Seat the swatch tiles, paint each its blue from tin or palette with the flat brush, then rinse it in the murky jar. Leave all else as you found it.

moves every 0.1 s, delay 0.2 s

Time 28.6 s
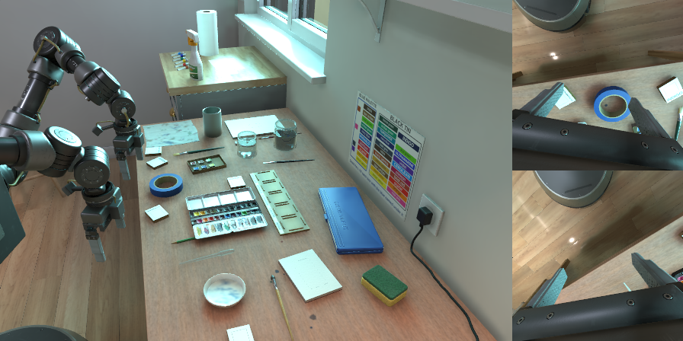C532 R412669430500600500510500599110e367577382 L403669518500600500510500599110e351582551

hold
R500499500 L500499500
R500497500e500497500 L500496500e500497500
R500493500e500493500 L500493500e500493500
R500489500e500489500 L500489500e500489500
R500486500e500486500 L499486500e500486500
R500483500e500483500 L500483500e500483500
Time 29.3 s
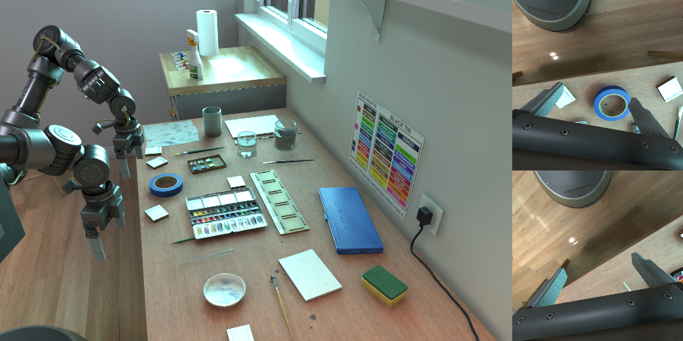C532 R412667431500600500510500599110e367575382 L403668518500600500510500599110e351581551

R500480499e500480500 L500480499e500480500
R500477499e499478500 L500477499e500478499
R500474499e498477499 L500474500e498477499
R499475500e499478500 L500475500e498478499
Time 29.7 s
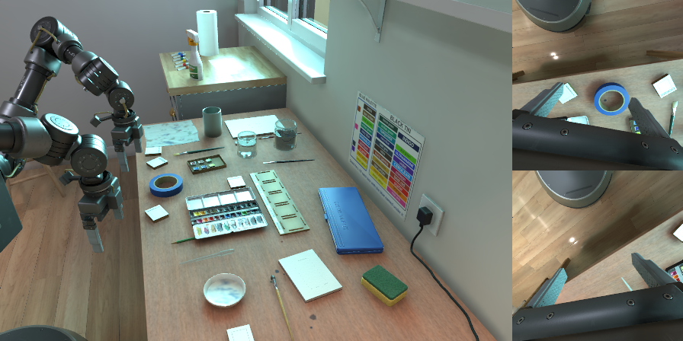C532 R412660431500600500510500599110e367569382 L403661518500600500510500599110e351574550

R499477500e499479500 L500477500e499478500
R500479500e500479500 L500479500e500479500
R500480500e500479500 L500480500e500479500
R500480500e500479500 L500480499e500479500
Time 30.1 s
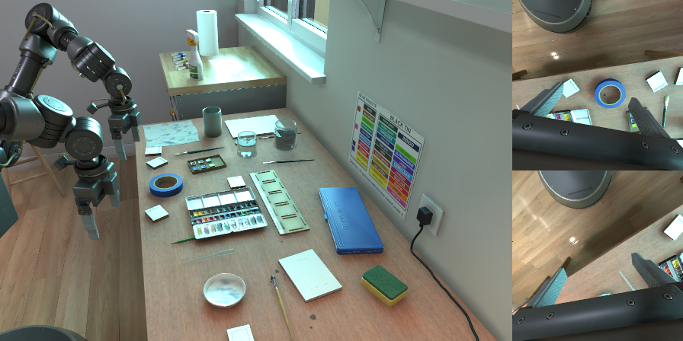C532 R412651430500600500510500599110e366559382 L403652518500600500510500599110e350565550

R500479500e500479500 L500479499e500479500
R500479500e501479500 L500479500e500479501
R500478500e500478500 L499478500e500478501
R500477500e500477500 L499477500e500478500
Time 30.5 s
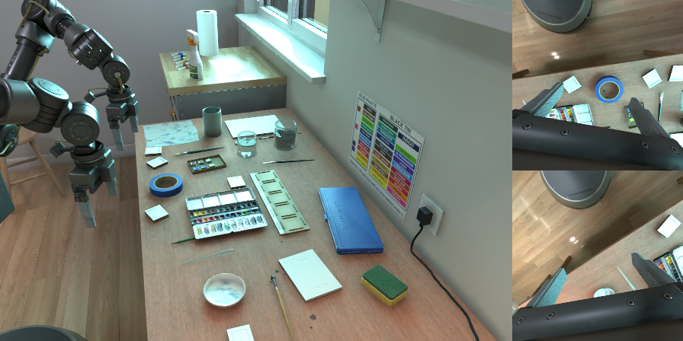C532 R412642430500600500510500599110e366551382 L403642517500600500510500599110e350556550

R500478500e500478500 L500478500e500478500
R499477500e500478500 L500477500e500478500
R499479499e500478500 L500478500e500478500
R500479499e500478500 L500479500e500478500
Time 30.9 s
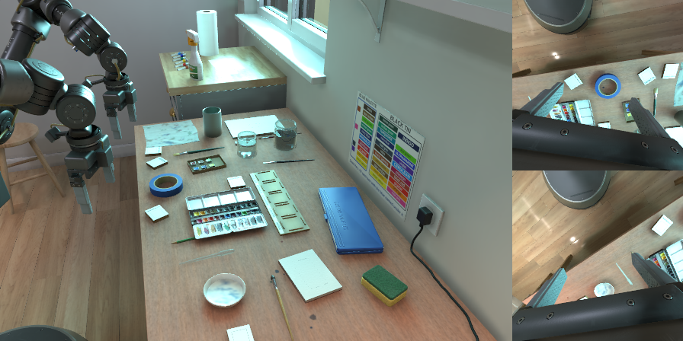C532 R412632431500600500510500599110e366542382 L403633518500600500510500599110e350547550

R500479500e501479500 L500480499e501479500
R500479500e501479500 L500479499e501479500
R500477500e500478500 L500477500e500478500
R500478500e500478500 L500477500e500478500
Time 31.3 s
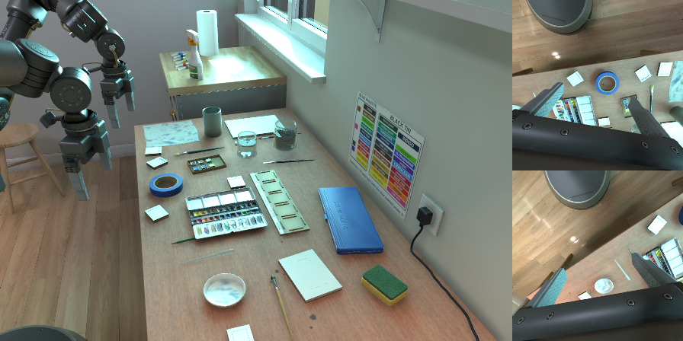C532 R412624430500600500510500599110e366533382 L403625518500600500510500599110e350538550

R500478500e500478500 L500478500e500478500
R500477500e500478500 L500477500e500478500
R500478499e500478500 L500478500e500478500
R500478500e500478500 L500478500e500478500
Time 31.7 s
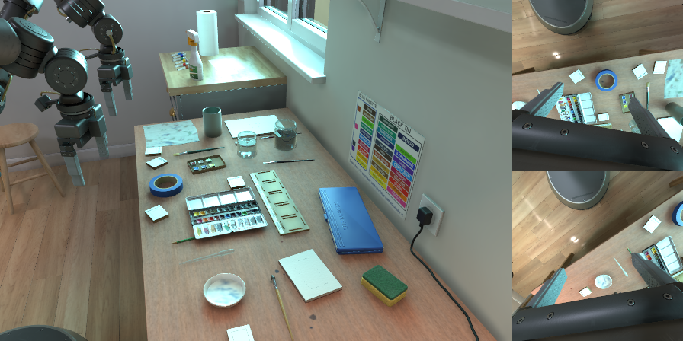C532 R412615431500600500510500599110e366524382 L403615518500600500510500599110e350529550

R499478500e500478500 L499478499e500478500
R500478500e500478500 L500478499e500478500
R500478499e500478500 L500478500e500478500
R500478500e500478500 L500478500e500478500
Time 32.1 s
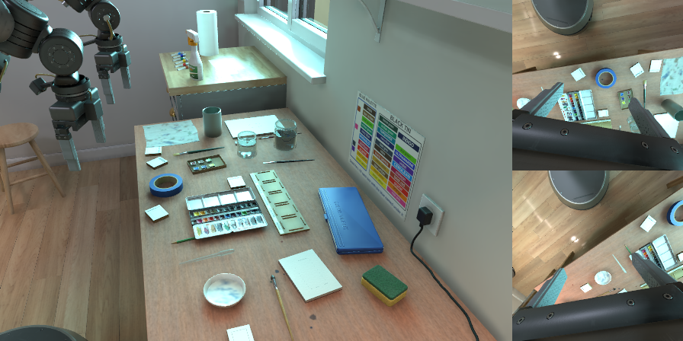C532 R412605431500600500510500599110e366515382 L403606518500600500510500599110e350520550

R500479500e500478500 L500479500e500478500
R500479500e500478500 L500479500e500478500
R500479499e500478500 L500479500e500479500
R500478499e500478500 L500477500e500479500
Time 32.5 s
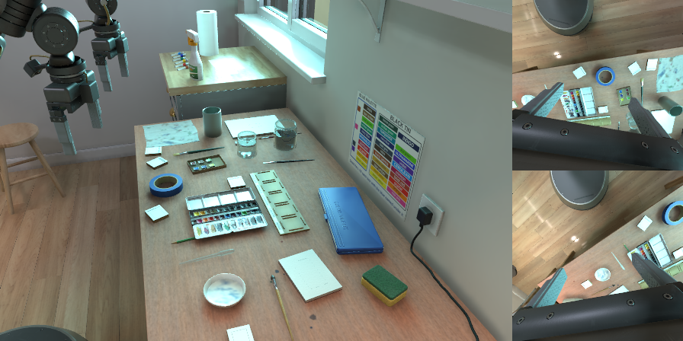C532 R412596431500600500510500599110e366505382 L403597518500600500510500599110e350511550

R500478500e500478500 L500478500e500479500
R500478500e500478500 L499478499e500478500
R499478500e500478500 L499478499e500478500
R499477500e500478500 L500477500e500478500
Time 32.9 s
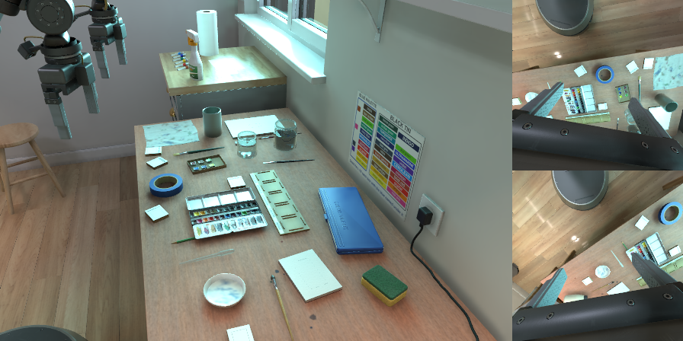C532 R412588430500600500510500599110e366497382 L403588518500600500510500599110e350502550

R500478500e500479500 L500478500e500479500
R500479500e500479500 L500479500e500479500
R500480499e501479500 L500480499e501479500
R500482499e502480500 L500482500e502480501
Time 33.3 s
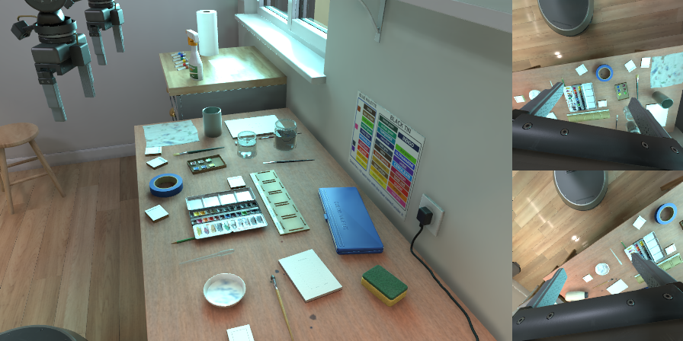C532 R412578431500600500510500599110e366488382 L403579518500600500510500599110e350493550

R500485500e503481500 L500485500e502481502
R500488500e502485501 L500488500e502486501
R500492500e500491500 L500492500e501491500
R500495500e499495500 L500494500e499495500
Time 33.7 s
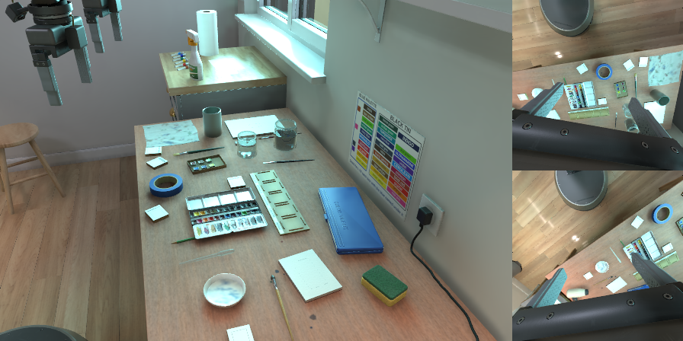C532 R412571430500600500510500599110e367479382 L403572518500600500510500599110e351485550

hold
hold
hold
L500500500
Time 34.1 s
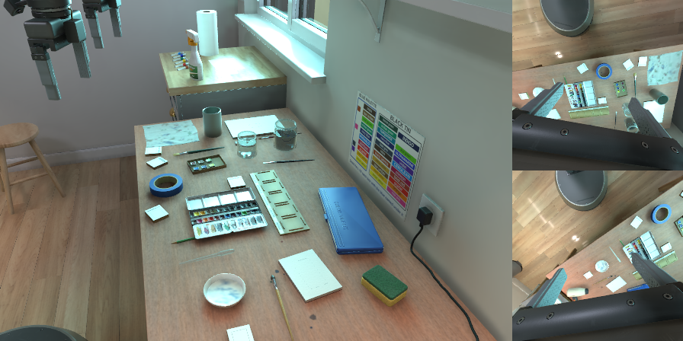C532 R412569431500600500510500599110e367477382 L403569518500600500510500599110e351482551

L502501501499500499500
L506504503498500497500
L512507505497500495500e501514513
L518511508496499493500e501521519
L522514512495499491500e500529524
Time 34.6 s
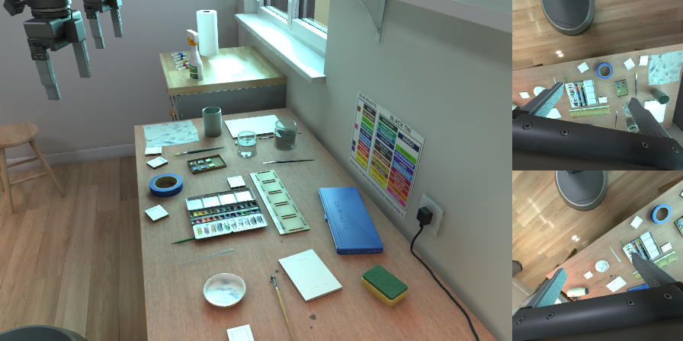C532 R412569430500600500510500599110e367477382 L404570518502600499510501599110e351484552

L525518516494498489500e498536528
L528522520494496488500e497543531
L528525524494495487500e495548531
L528529528495493486500e493555531
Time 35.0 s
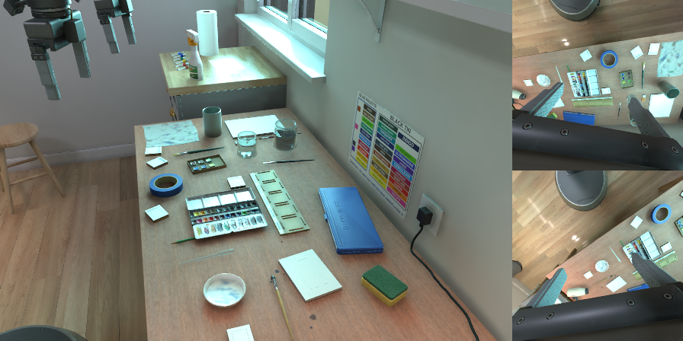C532 R412569430500600500510500599110e367477382 L411575522511599493510506599110e351495561

L525533532496491486500e489559529
L522538537497489487500e486564526
L516543541498488489500e483567522
L509547543500486491500e481568517
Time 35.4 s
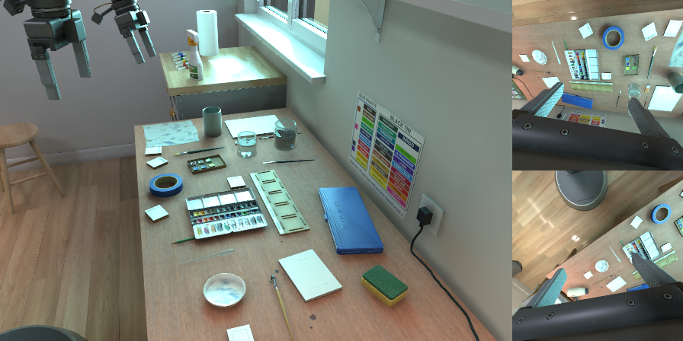C532 R412569431500600500510500599110e367477382 L424588534532594486502514599110e348516573

L502551543501485493500
L495553541502485495500
L488554539503485497500e475562502
L482554535504485499500
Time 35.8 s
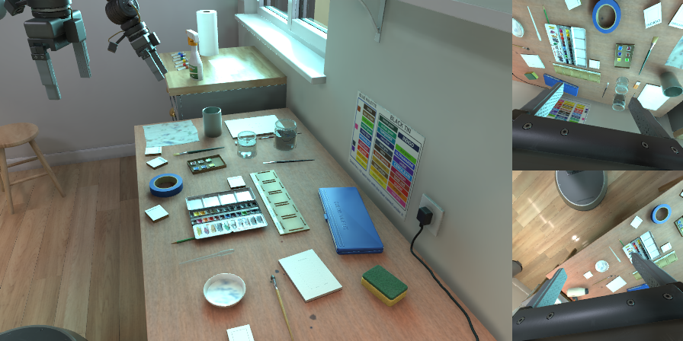C532 R412569431500600500510500599110e367477382 L428607551546588492485516598110e341543581

L478551531504486500500
L477546525504488502500e478543493
L477540519503490503500e481536492
L479533514503492503500e485529492
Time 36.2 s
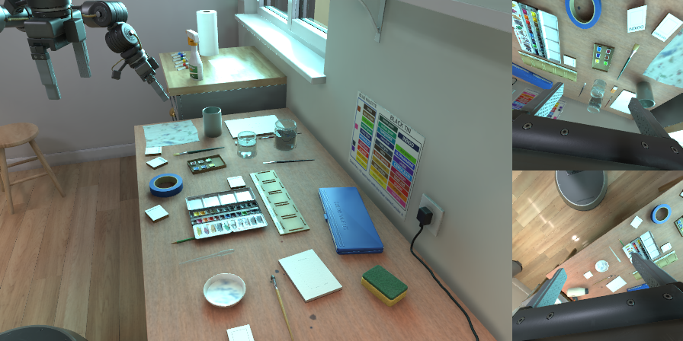C532 R412569431500600500510500599110e367477382 L423626564548587504468513594110e331567580

R500500499 L482526510503494503500e487523493
L488516506
L494507502501498501500
L498502501
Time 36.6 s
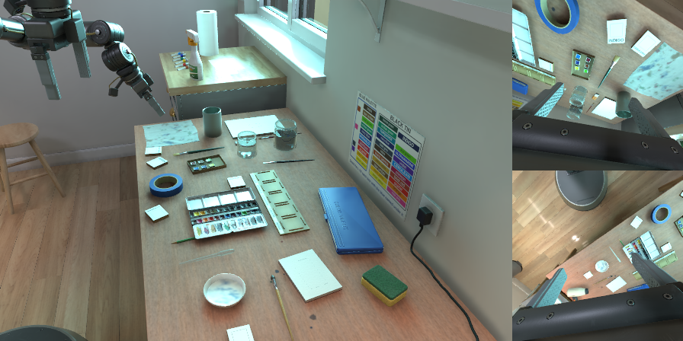C532 R412569431500600500510500599110e367477382 L414643573544589514455508589110e324580577

hold
hold
hold
hold
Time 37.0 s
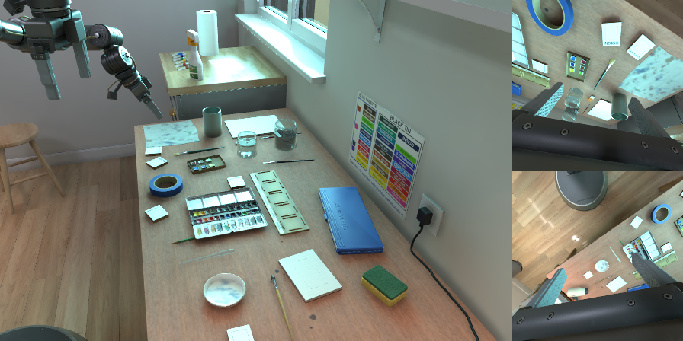C532 R412569430500600500510500599110e367477382 L412645573542589516453506588110e323581577

L502499500500500499500
L507499502501498496500
L514500506502495492500e494521492
L519500511502492488500e491532486
L521500517503489486500e490540481
